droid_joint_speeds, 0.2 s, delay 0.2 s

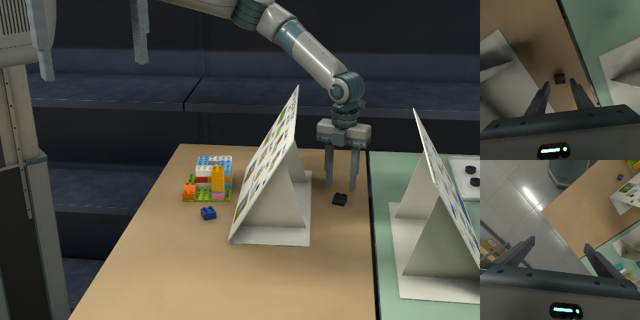R joints 110 5 -97 56 -70 97 -129, 714 -5 1376, 0 0 -100, 0 100 0, 128. L joints 32 71 -59 65 85 -61 -71, 460 716 877, 0 -1 -100, 87 49 -1, 52. Torso joints 924. Base. Camera 1545 -321 1604, -76 51 -40, 56 83 -2

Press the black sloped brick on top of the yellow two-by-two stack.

[0.00, -0.01, 0.00, -0.02, 0.00, 0.00, -0.01, 0.00, 0.00, -0.01, 0.00, -0.01, 0.00, 0.00, -0.01, 0.60, 0.000, 0.000, 0.000, 0.00]
